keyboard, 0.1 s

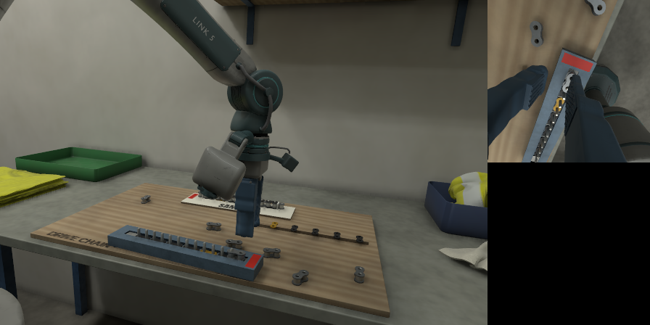R 15 253 565, -2 100 -4, -26 -5 -96, 28. Base. Camera 345, 1 22 98, 100 -5 0

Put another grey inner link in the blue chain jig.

> d14 f6 w10 q3 z2
